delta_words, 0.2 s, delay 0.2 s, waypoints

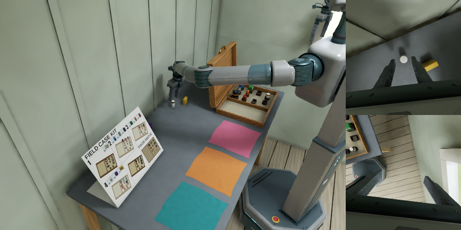R 1028 644 1761, 0 100 0, 81 0 58, 128. L 5 965 1467, -15 98 14, 69 0 72, 49. Base. Camera 1045, 0 61 80, 100 0 0

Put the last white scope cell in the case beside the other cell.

R right 0 L down 15 tipaway 0 close 3 B500500500
